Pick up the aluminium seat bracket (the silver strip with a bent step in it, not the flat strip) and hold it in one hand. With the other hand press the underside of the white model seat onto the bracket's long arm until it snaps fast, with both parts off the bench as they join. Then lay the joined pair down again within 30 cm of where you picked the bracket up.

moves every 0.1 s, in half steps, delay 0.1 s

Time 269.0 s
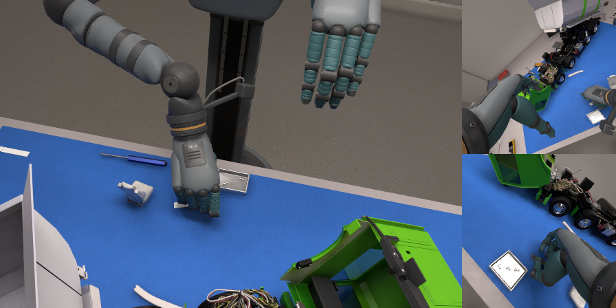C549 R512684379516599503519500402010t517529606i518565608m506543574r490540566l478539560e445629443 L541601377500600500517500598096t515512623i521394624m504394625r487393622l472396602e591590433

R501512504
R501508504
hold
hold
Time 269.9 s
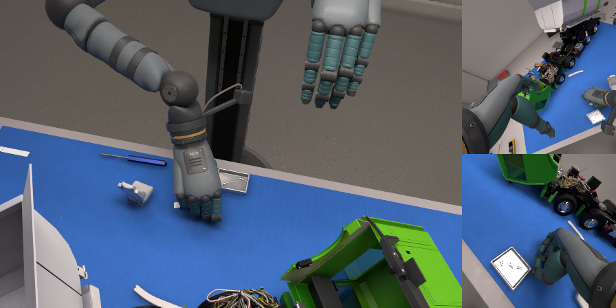C549 R512686380516599503521500402004t517533606i518561608m506543574r490540566l478539560e446630443 L541601377500600500517500598096t515512623i521394624m504394625r487393622l472396602e591590433

Rt500501500i501495500
Rt500501500i501495500
Rt500503500i500495500
Rt500503500i500495500
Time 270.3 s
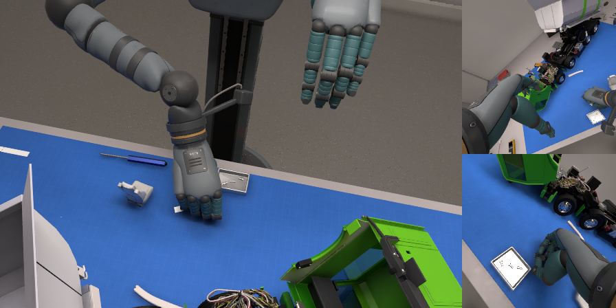C549 R512686380516599503521500402000t517535606i519556608m506543574r490540566l478539560e446630443 L541601377500600500517500598096t515512623i521394624m504394625r487393622l472396602e591590433

Rt500503500
Rt500500499i500499499r500500499l500500499
Rt500500498m500500497r500500497l501500497
Rt500502499i500497499
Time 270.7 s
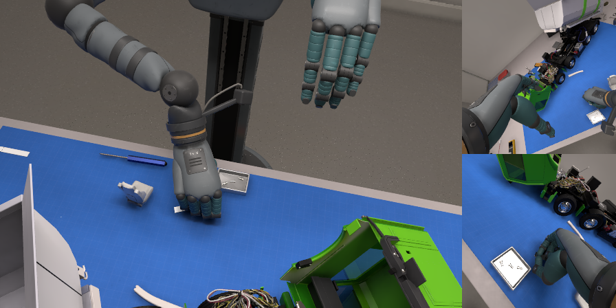C549 R512686380516599503521500402000t517537606i519552607m506543574r490540565l478539559e446630443 L541601377500600500517500598096t515512623i521394624m504394625r487393622l472396602e591590433

Rt501503499i501497499m500500497r500500497l501500497
Rt501504499i501497499m500500497r500500497l500500497
Ri501497499m500500497r500500497
Rt500504498i500496498m500500497r500500497l500501498
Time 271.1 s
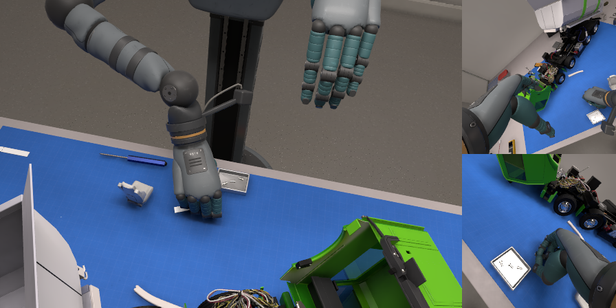C549 R512686380516599503521500402000t518539605i520550607m506543569r490540561l479539555e446630443 L541601377500600500517500598096t515512623i521394624m504394625r487393622l472396602e591590433

Rt500505499i500496498m500500497r500500497l501501498
R499498501t500503499i500498498r500500499
R499494501t500498500i499505499m500500502r500500502l500500502
R500492503t500492502i498512501m500498504l501498503
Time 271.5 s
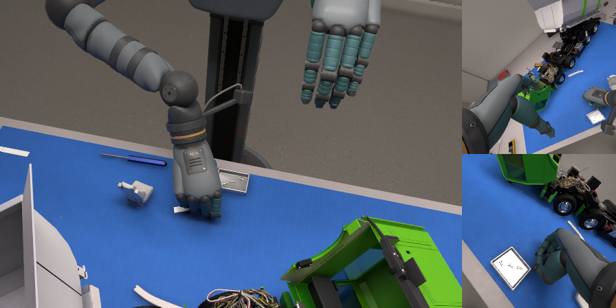C549 R512686379516599503521500402000t517539606i519550607m507543567r490540559l479540553e446630443 L541601377500600500517500598096t515512623i521394624m504394625r487393622l472396602e591590433

Rt500490501i498514501m500500507r499501505l500499505
R499498504r500500504
Rr500501503l500501503
R499500501r500500502
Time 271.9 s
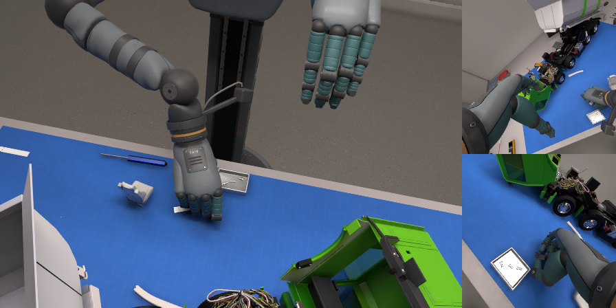C549 R512685380516599503521500402010t517529607i517565608m507543574r490540565l479539559e445630443 L541601377500600500517500598096t515512623i521394624m504394625r487393622l472396602e591590433

R499504501l500500501
R500508503
R500508503
R500504503
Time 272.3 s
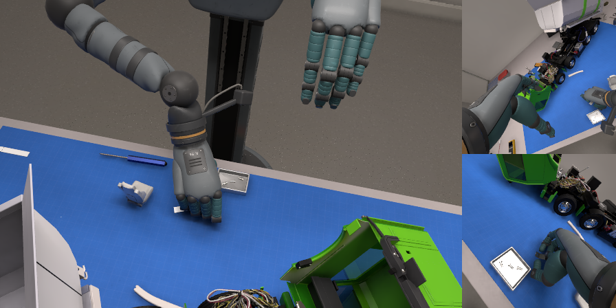C549 R512687379516599503521500402010t517529607i517565608m507543574r490540566l479539560e446631443 L541601377500600500517500598096t515512623i521394624m504394625r487393622l472396602e591590433

hold
R497502503t500503500i500497500
Rt500505500i501495500
hold
Ri501495500
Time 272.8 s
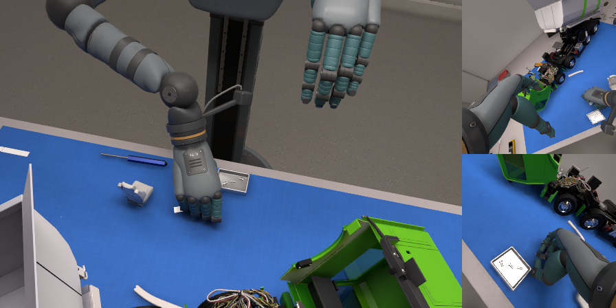C549 R512687379516599503521500402005t517533606i518561608m507543574r490540566l479539560e446631443 L541601377500600500517500598096t515512623i521394624m504394625r487393622l472396602e591590433

Ri500495500
Rt500501500i500495500
Rt500502500i500495500
Rt500499500i500499500
